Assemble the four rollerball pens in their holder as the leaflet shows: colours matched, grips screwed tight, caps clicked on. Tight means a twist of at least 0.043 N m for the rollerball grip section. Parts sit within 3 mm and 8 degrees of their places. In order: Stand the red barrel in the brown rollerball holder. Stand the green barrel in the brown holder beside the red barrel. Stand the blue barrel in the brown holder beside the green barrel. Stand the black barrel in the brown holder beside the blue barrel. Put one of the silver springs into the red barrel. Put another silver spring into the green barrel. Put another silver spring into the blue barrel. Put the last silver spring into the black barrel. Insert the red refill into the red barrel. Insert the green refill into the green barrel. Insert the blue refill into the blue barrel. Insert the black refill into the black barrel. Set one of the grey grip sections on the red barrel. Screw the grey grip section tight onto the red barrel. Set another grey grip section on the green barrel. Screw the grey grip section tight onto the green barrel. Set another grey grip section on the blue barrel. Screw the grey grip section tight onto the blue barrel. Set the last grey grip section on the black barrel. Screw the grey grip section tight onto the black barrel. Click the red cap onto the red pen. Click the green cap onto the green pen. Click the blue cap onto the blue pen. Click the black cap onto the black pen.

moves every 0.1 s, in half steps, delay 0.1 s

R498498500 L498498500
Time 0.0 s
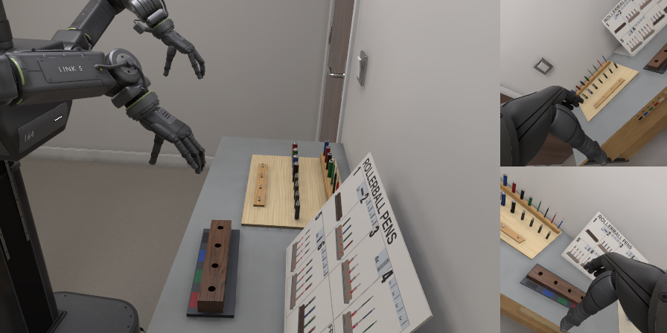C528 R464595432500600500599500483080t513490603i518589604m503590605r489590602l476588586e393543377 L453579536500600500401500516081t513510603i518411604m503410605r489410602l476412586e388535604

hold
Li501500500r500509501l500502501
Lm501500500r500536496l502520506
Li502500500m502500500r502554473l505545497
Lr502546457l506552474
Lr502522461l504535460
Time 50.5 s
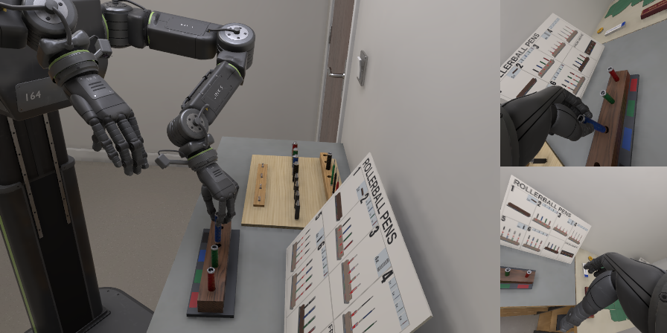C528 R451569386500600500581500442080t513490603i518589604m503590605r489590602l476588586e363515367 L484629431500600500425500566006t512471605i520453606m505452606r492464548l481465544e490556513

L496538502498500496500e495524488
L496536502e495522488
L496530502e498514492
hold
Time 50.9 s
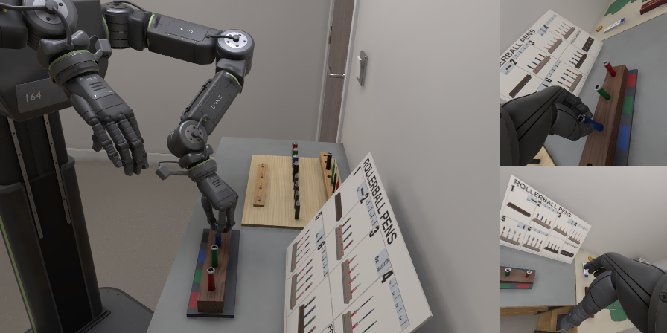C528 R451569386500600500581500442080t513490603i518589604m503590605r489590602l476588586e363516367 L483636431502600499425502566006t512471605i520453606m505452606r492464548l481465544e489560511

L498506502
hold
hold
Lt501494498m500504498
L500496502t500498500i500501500m500501500
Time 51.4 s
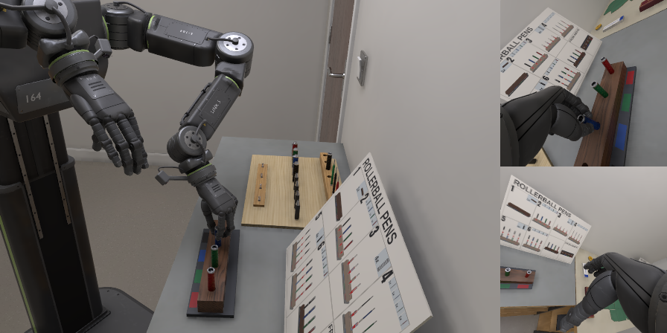C528 R451569386500600500581500442080t513490603i518589604m503590605r489590602l476588586e363516367 L483637431502600499425502566006t512471605i520453606m505452606r492464548l481465544e489560511

Lt500501500i500499500m500499500
L500492502t500501500i500498500
L498482502t500502500i500498500m500498500
L498468502t500502500i500497500m500497500
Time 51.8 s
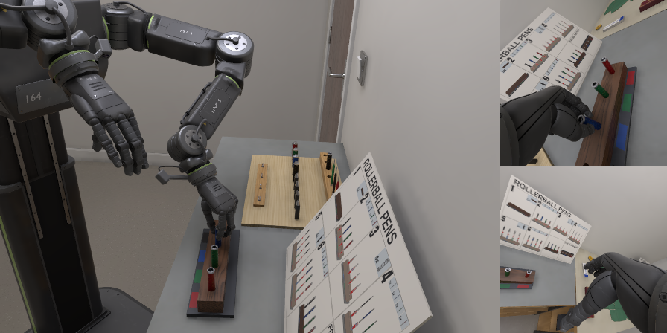C528 R451569386500600500581500442080t513490603i518589604m503590605r489590602l476588586e363516367 L483636431502600499425502566010t512473605i520451606m505450606r492464548l481465544e489560511

L502452506498498500500t500505500i500493500m500493500r500501501l500500501
L509444514500494500500t500506500i500492500m500492500r500501504l500501503
L522450531500490500500t500504500m500495499r500501503
L539466552500486500500r500502503l501502504e507474550
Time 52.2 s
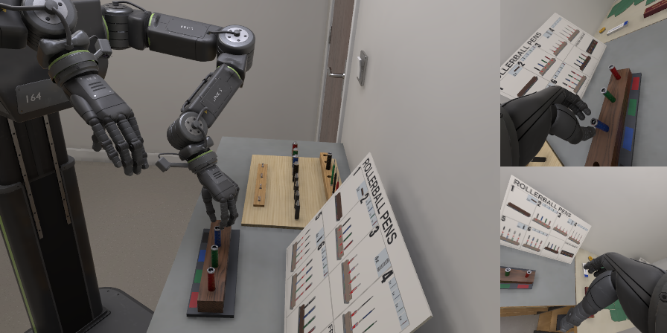C528 R451569386500600500581500442080t513490603i518589604m503590605r489590602l476588586e363516367 L485628433502600499423502563023t512479605i520443606m505443606r492465550l481466546e490555515

L556482573500480500500r500502503l501501503e506478570
L569492589500476500500e502482582
L575496596500474500500r500500502e496490586
L575496600500474500500l500500501e492488587
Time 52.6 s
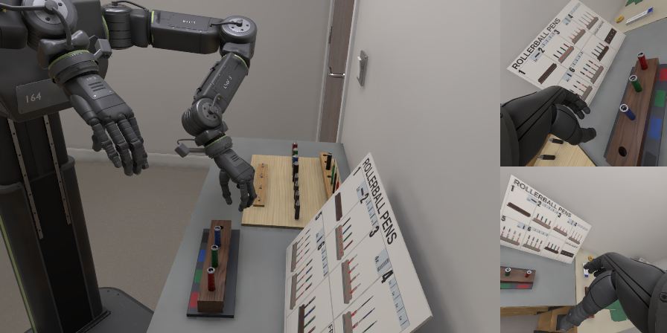C528 R451569386500600500581500442080t513490603i518589604m503590605r489590602l476588586e363516367 L496625447502600499415502553024t512479605i520442606m505443605r492467553l482467549e491552529

L575496600502474500500r500500501
L575496600502474502500r500500501
L577494598500474502500r500500501
L577494598500474500500
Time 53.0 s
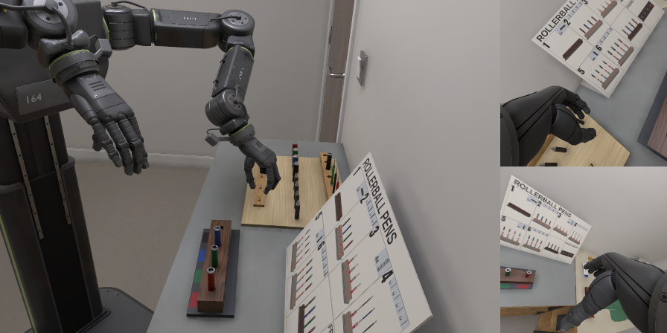C528 R451569386500600500581500442080t513490603i518589604m503590605r489590602l476588586e363516367 L512625467501600499407501537024t512479605i520442606m505443605r492467555l482467550e488550544

L577496600500474500500r500499501e479490559
L575496600502474500500
L575496598502474500500
L575494598502474500500
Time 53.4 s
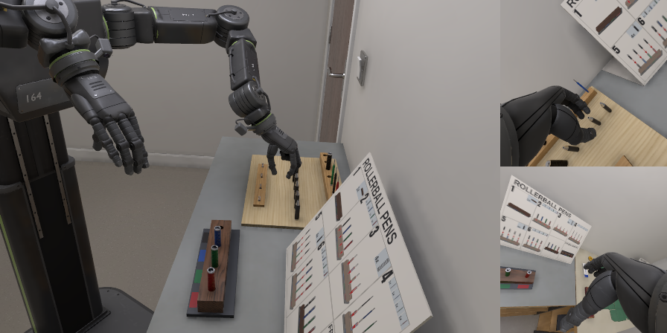C528 R451569386500600500581500442080t513490603i518589604m503590605r489590602l476588586e363516367 L524624482501600500403501524024t512479605i520442606m505443605r492466555l482467550e484549555

L577494598500474500500
L577494598500474500500
L577496598500474498500
L575494598500474498500e491492518
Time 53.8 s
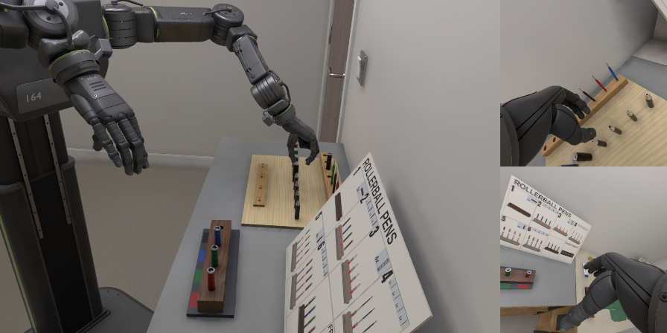C528 R451569386500600500581500442080t513490603i518589604m503590605r489590602l476588586e363516367 L539624499500600500400500508024t512479605i520442606m505443605r492466555l482467550e480549562

L575496598500474500500
L575492596500474500500
L569494591502474500500
L562498583502476498500
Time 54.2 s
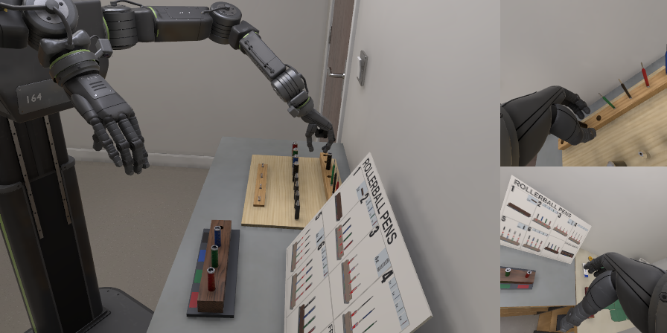C528 R451569386500600500581500442080t513490603i518589604m503590605r489590602l476588586e363516367 L554623518500600499400500490024t512479605i520442606m505443605r492466555l482467550e479548564

L549508566502480498500
L535518548502486498500
L519522527502490500500
L507522512
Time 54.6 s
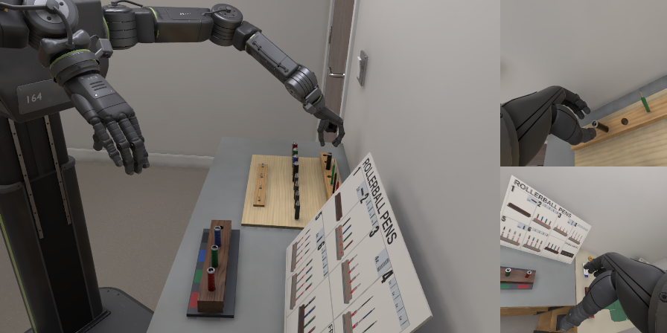C528 R451569386500600500581500442080t513490603i518589604m503590605r489590602l476588586e363516367 L560626526500600500402500482024t512479605i520442606m505443605r492466555l482467550e480550562

L500514502
hold
hold
hold
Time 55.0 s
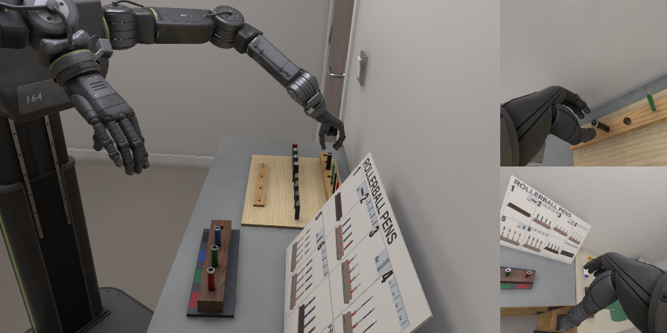C528 R451569386500600500581500442080t513490603i518589604m503590605r489590602l476588586e363516367 L560628526500600500402500481024t512479605i520442606m505443605r492466555l482467550e481551561

hold
hold
L496498498
L496498496
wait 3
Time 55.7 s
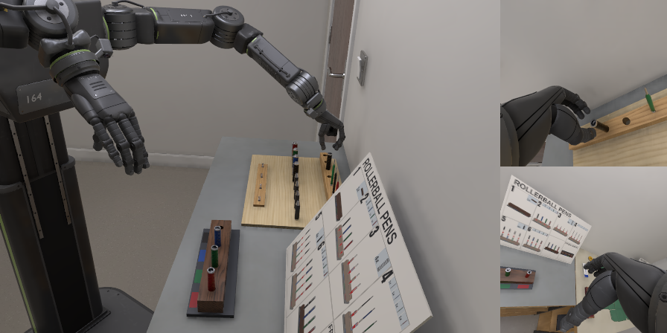C528 R451569386500600500581500442080t513490603i518589604m503590605r489590602l476588586e363516367 L560628526500600500402500481024t512479605i520442606m505443605r492466555l482467550e481551561

L498508498
L500520498
L500536498
L500544500
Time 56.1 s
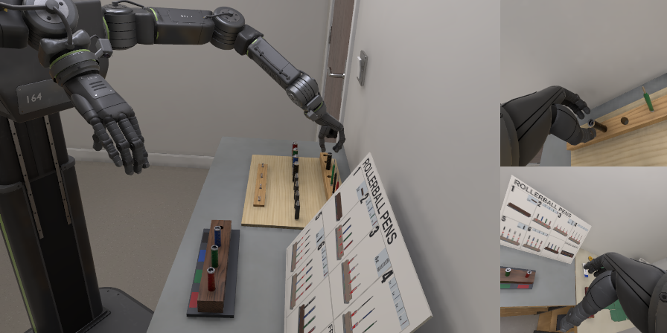C528 R451569386500600500581500442080t513490603i518589604m503590605r489590602l476588586e363516367 L560631526500600500402500481024t512479605i520442606m505443605r492466555l482467550e482552559

L498538500498500498500
L496528500
hold
L496504500500500500500
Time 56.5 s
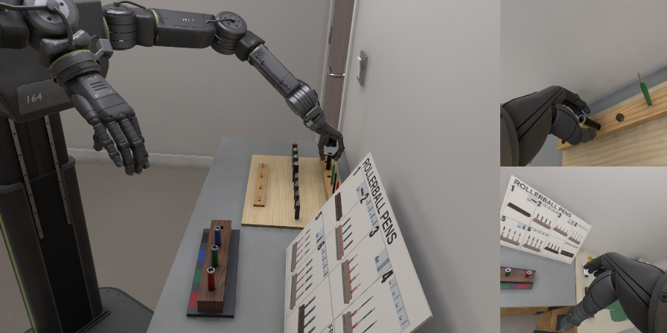C528 R451569386500600500581500442080t513490603i518589604m503590605r489590602l476588586e363516367 L560637526500600499402500481024t512479605i520442606m505443605r492466555l482467550e482554557

hold
Lt500496500i500504500m500503500
Lt500494500i500507500m500505500
Lt500494500
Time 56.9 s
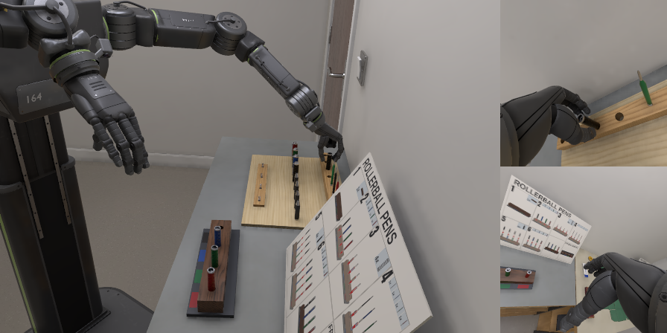C528 R451569386500600500581500442080t513490603i518589604m503590605r489590602l476588586e363516367 L560637526500600500402500481019t512476605i520445606m505445605r492466555l482467550e482554557

Lt500494500i500507500m500505500
Lt500494500i500507500m500505500
Lt500494500i499507500m500505500
Lt500499499i499507499m500501499
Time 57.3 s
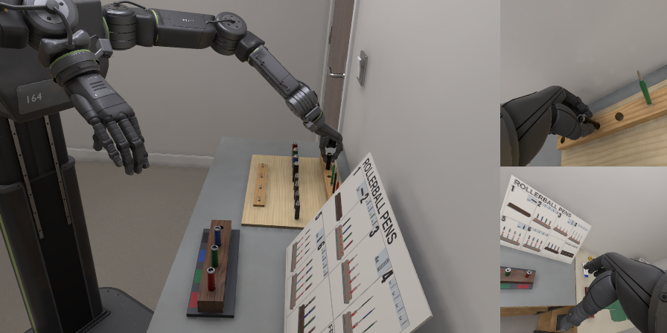C528 R451569386500600500581500442080t513490603i518589604m503590605r489590602l476588586e363516367 L560637526500600500402500481007t512471606i520453607m505450606r492466555l482467550e482554557

Lt501494498i499503499m500502499
Lt501489496i499504498m500504498r500500498l500500498
Lt501489497i499502499m500503499l501500498
Li499504498m500504498r500500497
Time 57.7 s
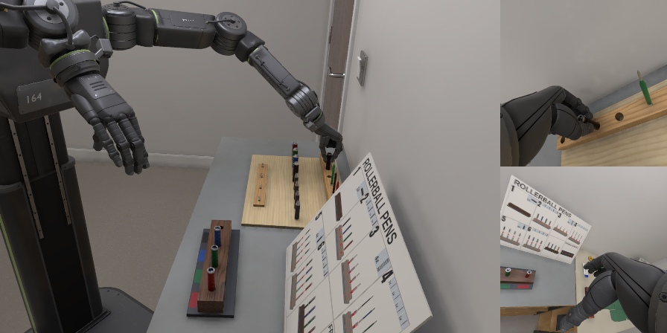C528 R451569386500600500581500442080t513490603i518589604m503590605r489590602l476588586e363516367 L560637526500600500402500481006t512470605i520453606m505450605r492466554l482467548e482554557

Lm500505498l501499498
Lt501492498i499505498r500500498l500500498
hold
Lr500500498l500500498
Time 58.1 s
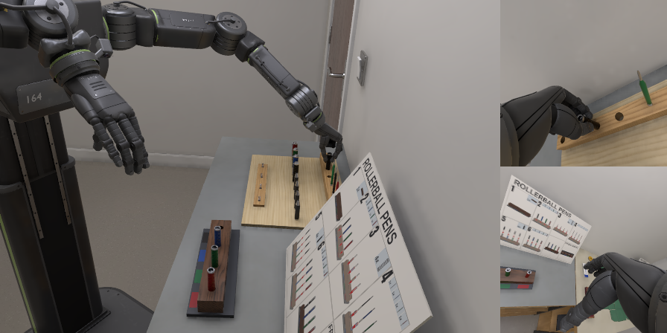C528 R451569386500600500581500442080t513490603i518589604m503590605r489590602l476588586e363516367 L560637526500600500402500481006t512470605i520453606m505450605r492466552l482467546e482554557

hold
L498494500t501491497r500500498
L498484500r500499498l500499499e502490498
L498470500t501490496l500499499
L494456496500502500500t501490497l500499499
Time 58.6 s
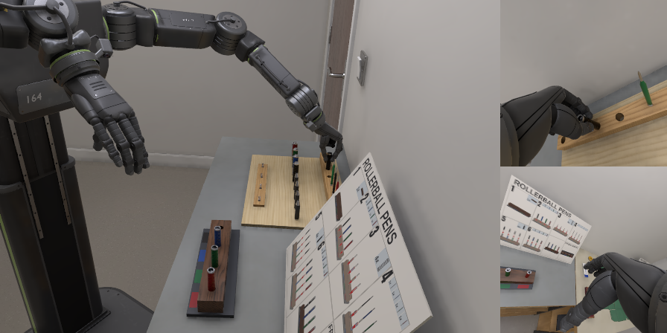C528 R451568386500600500581500442080t513490603i518589604m503590605r489590602l476588586e363516367 L561636526500600500402500481006t513470605i520453606m505450605r492466549l482466545e482553558

L490446493500504500500r499499499l500499499
L475446477500510500500
L456450458500516500500r500499499
L439460441500522500500t501489496i498506498m500506497r500499499l500500499
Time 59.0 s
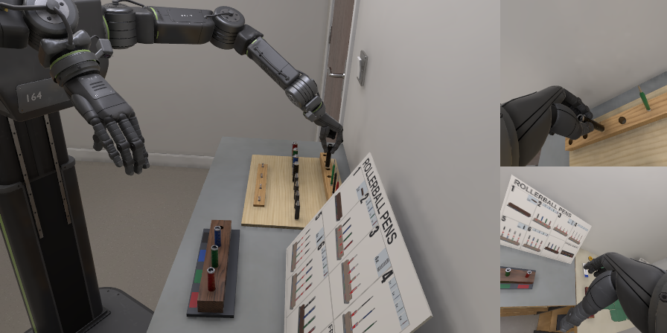C528 R451569386500600500581500442080t513490603i518589604m503590605r489590602l476588586e363516367 L558628523500600500401500485005t513470605i521453606m505450605r491465548l482465543e480550562

L428466430500524500500
L424472422500526500500
L422476420500526500500r500500499e498488506
L420480420500526502500
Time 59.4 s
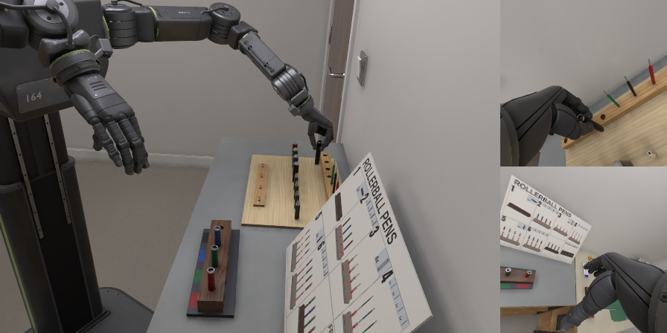C528 R451569386500600500581500442080t513490603i518589604m503590605r489590602l476588586e363516367 L546622511501600500400501500005t513470604i520453606m505450605r492464547l482465543e478548566

L418486420500526502500
L418492420500526502500
L420496420498526500500
L420500420498526500500
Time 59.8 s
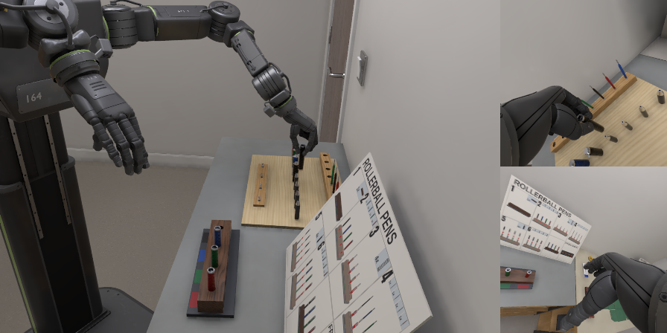C528 R451569386500600500581500442080t513490603i518589604m503590605r489590602l476588586e363516367 L533620497501600500401501515005t513470604i520453606m505450605r492464547l482465543e479548565

L420502420500526502500
L420502420500526502500e524498459
L420500418500526502500
L420500420498526500500
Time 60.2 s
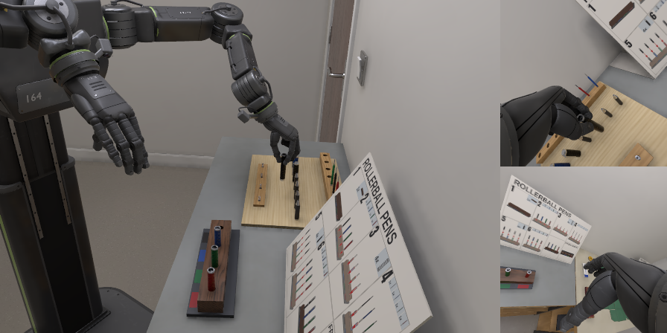C528 R451569386500600500581500442080t513490603i518589604m503590605r489590602l476588586e363516367 L517620481500600500405500532005t513470604i520453606m505450605r492464547l482465543e482548559

L420502420500526500500
L420502422500526500500
L420502422500526502500e525506435
L420500420498526502500e524500429
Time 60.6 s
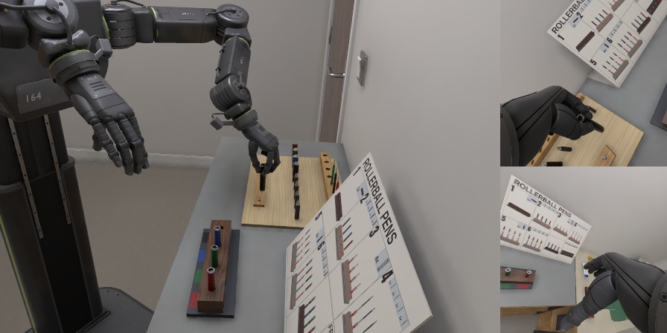C528 R451569386500600500581500442080t513490603i518589604m503590605r489590602l476588586e363516367 L503621467500600500412500547005t513470604i520453606m505450605r492464547l482465543e486549549

L420500420498526500500
L422502424500524500500
L428504430500522500500
L441512443500520500500
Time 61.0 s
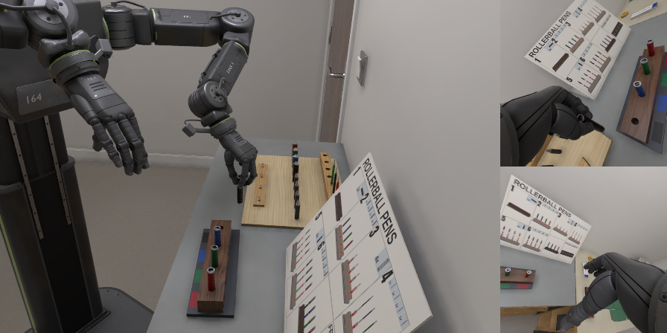C528 R451569386500600500581500442080t513490603i518589604m503590605r489590602l476588586e363516367 L491621455500600500419500558005t513470604i520453606m505450605r492464547l482465543e490550536

L454518456498516500500
L471524475498512500500
L485520489
L496514498
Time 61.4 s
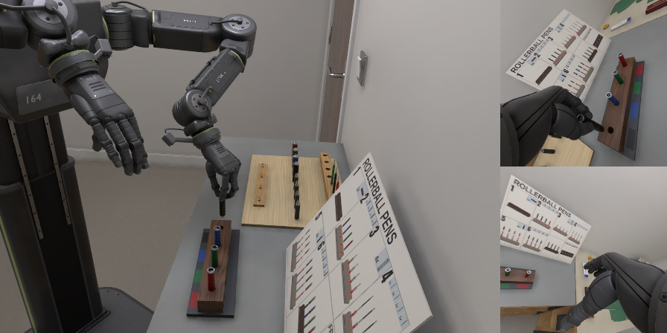C528 R451569386500600500581500442080t513490603i518589604m503590605r489590602l476588586e363516367 L484624448501600500424501566005t513470604i520453606m505450605r492464547l482465543e490553530

L498506500e500500492
Le500496492
Lt500489496i499505498m500506498
hold
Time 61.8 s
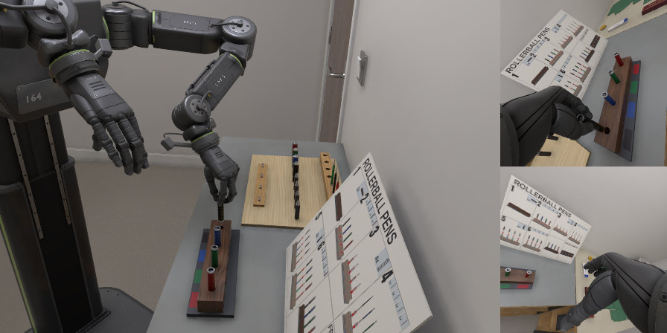C528 R451569386500600500581500442080t513490603i518589604m503590605r489590602l476588586e363516367 L483626447500600499425501566005t513470604i520453606m505450605r492464547l482465543e490553529

hold
hold
hold
L500500504
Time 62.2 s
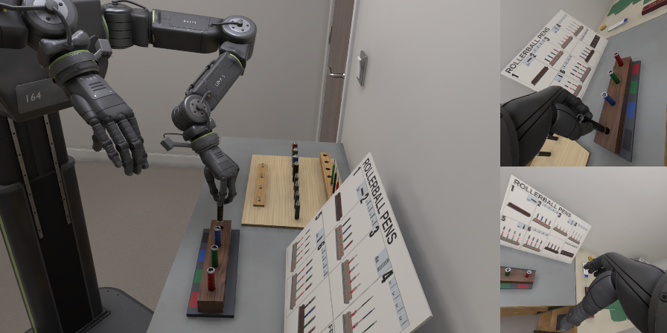C528 R451569386500600500581500442080t513490603i518589604m503590605r489590602l476588586e363516367 L483626447500600500425501566005t512469604i520453606m505450606r492464547l482465543e490553529

hold
hold
hold
L498510502500500498500
L496520502498500494500
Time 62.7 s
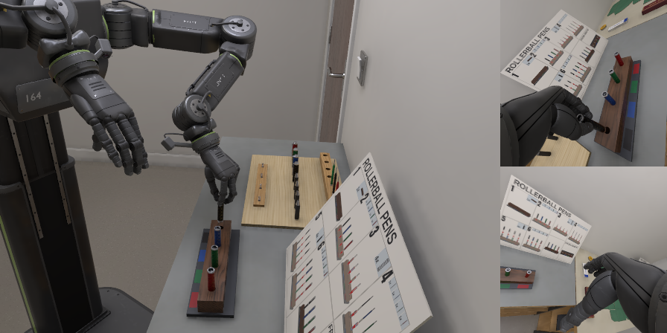C528 R451569386500600500581500442080t513490603i518589604m503590605r489590602l476588586e363516367 L484626448500600499425501566005t512469604i520453606m505450606r492464547l482465543e490553529

L496526502
L496526500498500496500
L496532500
L496538502
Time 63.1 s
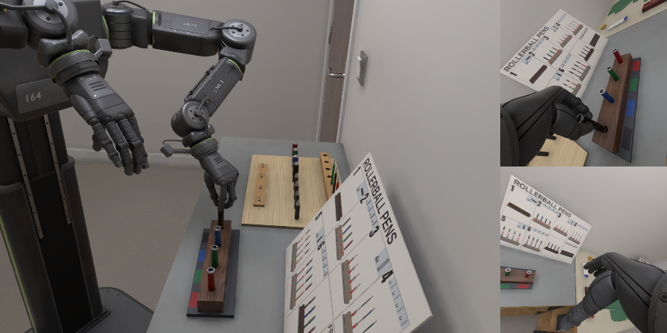C528 R451569386500600500581500442080t513490603i518589604m503590605r489590602l476588586e363516367 L483631448503600498425503566005t512469604i520453606m505450606r492464547l482465543e490557528

L498538502
L500530502
L498518500t501490497m499507496
hold
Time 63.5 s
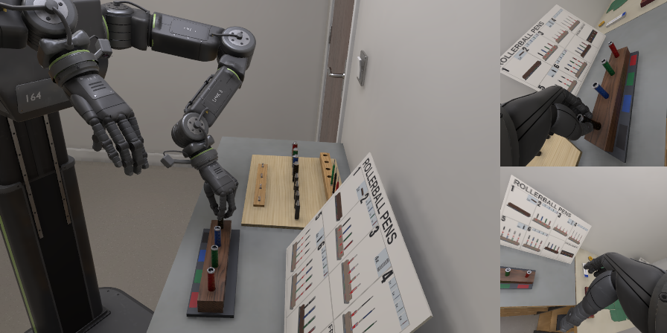C528 R451569386500600500581500442080t513490603i518589604m503590605r489590602l476588586e363516367 L483637448503600498425503566005t512469604i520453606m505449606r492464547l482465543e489561528

hold
L498498502
hold
Lt501492498i499503499m500504499
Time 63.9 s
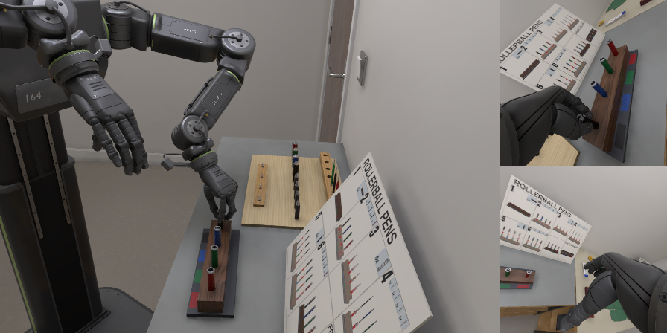C528 R451569386500600500581500442080t513490603i518589604m503590605r489590602l476588586e363516367 L483638448503600498425503566005t512470604i520454605m504450605r492464547l482465543e489561528

Lt500497500i500501500m500501500
L500496502t500501500i500499500m500499500
Lt500501500i500499500
L498492500t500502499i500498499m500498499e502492492
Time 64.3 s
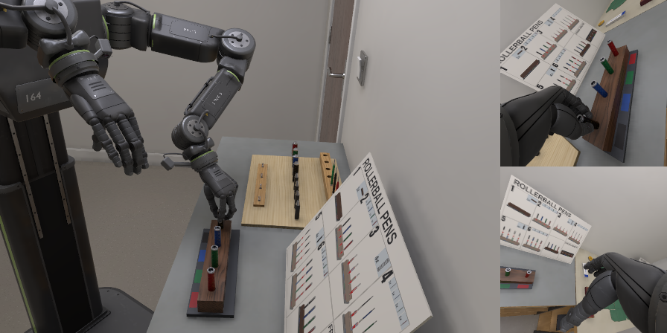C528 R451569386500600500581500442080t513490603i518589604m503590605r489590602l476588586e363516367 L483637448503600498425504566008t512472605i520452606m504449605r492464547l482465543e489561528

L498482500t500502500i500498500m500498500
L498468500t500506500i500493500m500494500r500501501l500500501
L498456502t500507500i500491500m500493500
L498448502m501495500r500502505l500501503
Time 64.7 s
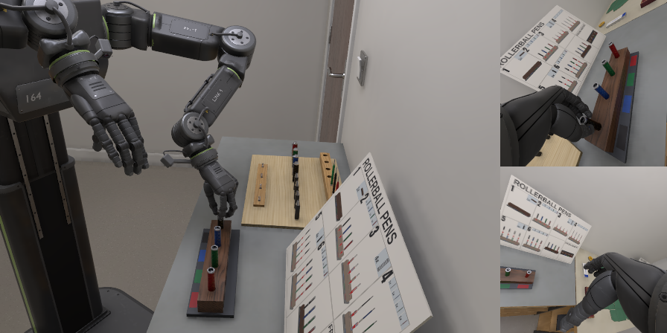C528 R451569386500600500581500442080t513490603i518589604m503590605r489590602l476588586e363516367 L483634448503600498425504566016t512475605i520448606m504445605r492465547l482465543e490558528

L498452502m501499501r500501504l501503504
L500464502t501501500l501502505
L500480500m500501500r500499503l500500503
Lr500500503l500500502
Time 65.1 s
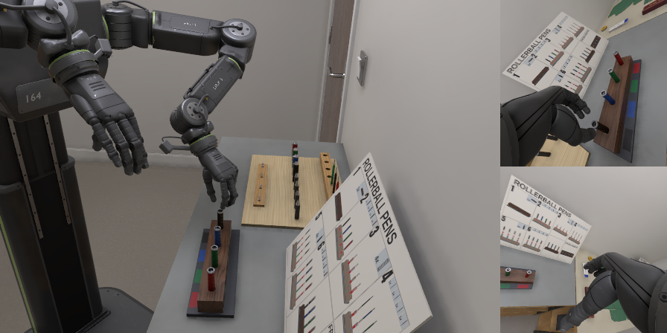C528 R451569386500600500581500442080t513490603i518589604m503590605r489590602l476588586e363516367 L483626448503600498425504566024t512479604i520442605m505443606r492466552l482468547e490554530

Lr500500503
L498498502l500500501
Ll500500501
Lr500500501
Lt500503501i499495501m500503498
Lt500513502i498485502m499513489
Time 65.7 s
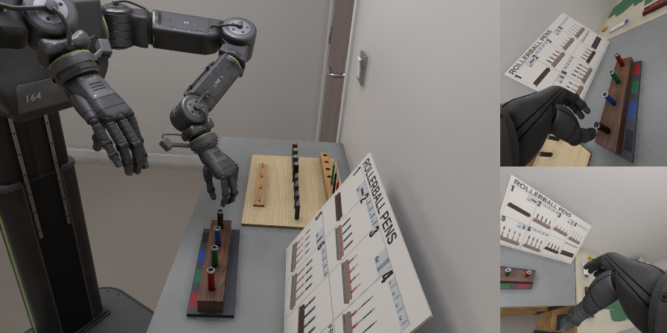C528 R451569386500600500581500442080t513490603i518589604m503590605r489590602l476588586e363516367 L483626448503600498425504566024t513479605i520442605m505443605r492466555l482467550e490554530

Lt500523501i496477501m500521472
Lt500527498i494475498m500516467
Lt500520497i495482497m501508470
Lt500511497i496491497m501502485
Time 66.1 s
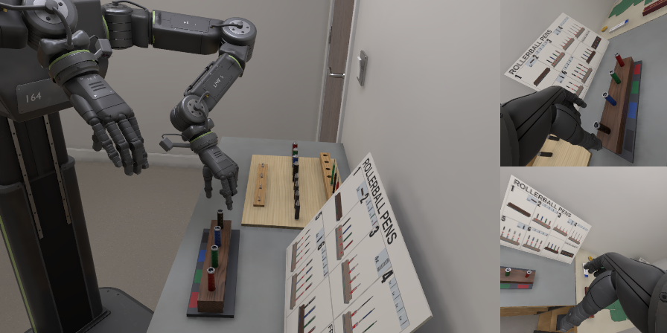C528 R451569386500600500581500442080t513490603i518589604m503590605r489590602l476588586e363516367 L483626448503600498425504566051t513503605i516417606m505463575r492466555l482467550e490554530

hold
Lm500500497
hold
hold
hold
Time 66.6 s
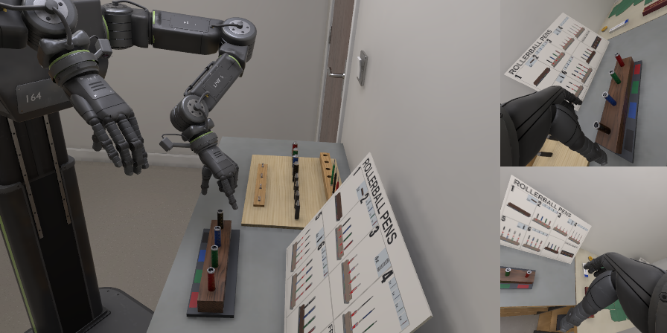C528 R451569386500600500581500442080t513490603i518589604m503590605r489590602l476588586e363516367 L483626448503600498425504566060t513510603i513412604m505464563r492466555l482467550e490554530

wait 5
L498500502t500498500i500501500
L505502512t500491500i500506501
L513506525500502500500t500487495i500511494e497496522
L526514547t500484489i500510491e494492544
L537520564502502502500t500487488i500507489
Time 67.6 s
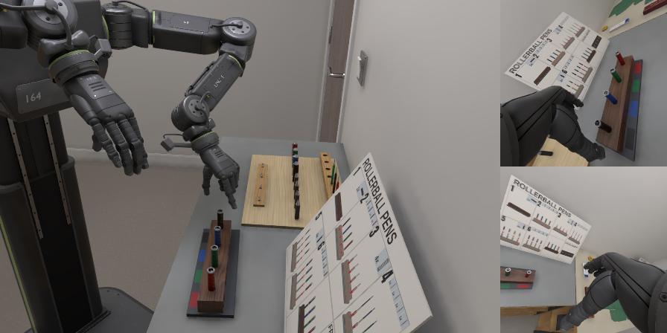C528 R451569386500600500581500442080t513490603i518589604m503590605r489590602l476588586e363516367 L485627450503600498425504566044t513500602i513423605m505464563r492466555l482467550e490554534

L548526584502502502500t500489491i500507489
L557530597502504502500t501489496i501510494
L562532605500504502500t501491498i501511496
L564534607500504502500t501489499i501509499e465492590
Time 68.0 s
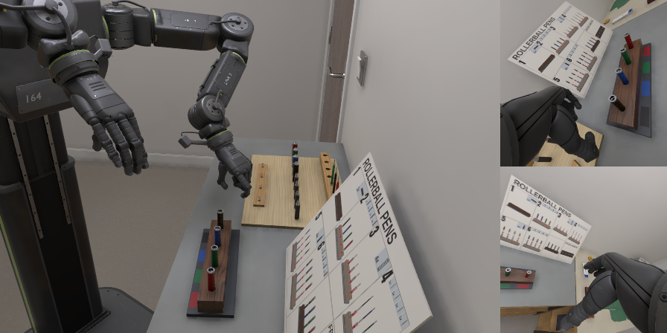C528 R451569386500600500581500442080t513490603i518589604m503590605r489590602l476588586e363516367 L494631465502600499426502568024t513485591i513434592m505464563r492466555l482467550e486553550

L561532603500504502500t501491500i501510500e466488576
L555532593502504502500t500502499i500501499m500500499e467496564
L542534574t499507500i500501500e474510543
L529538553502502502500t500503500i500503500
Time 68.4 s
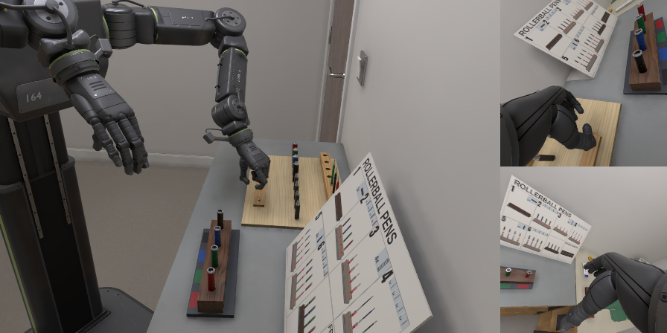C528 R451569386500600500581500442080t513490603i518589604m503590605r489590602l476588586e363516367 L505638482501600500428501570013t514479590i514442591m505464562r492466555l482467550e480553562

L516534529t500499500
L507526514t501496500
L500516504t500496500
L498508500t501496500i500501500m500500501
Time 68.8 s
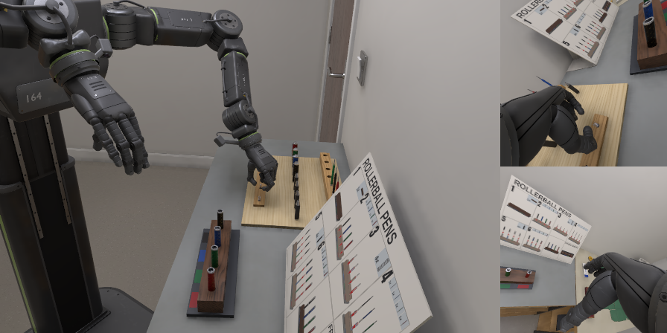C528 R451569386500600500581500442080t513490603i518589604m503590605r489590602l476588586e363516367 L508643487500600500429499570012t514479590i514445592m505464562r492466555l482467550e479554563

hold
Lt500500499i500503499
Lt500498499i501505498m500500498r500500498l501500499
Lt500501500i500501500m500499500r500501500l501500500
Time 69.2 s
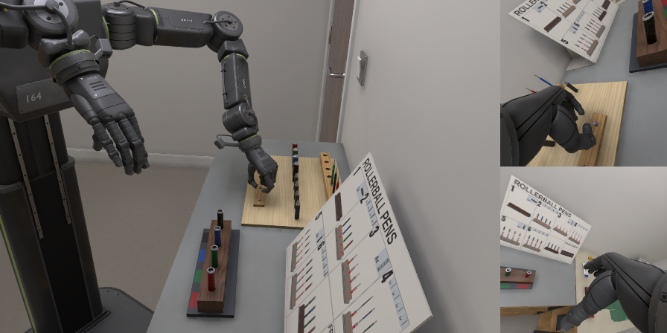C528 R451569386500600500581500442080t513490603i518589604m503590605r489590602l476588586e363516367 L508644487500600500429500570008t514477590i515448591m505464562r492466555l482467550e479555563

Lt500498500i500502500m500499499
Lt500499501i499497501m500500501r500500501l500500501
Li500498500m500500501
hold
L496498498
hold
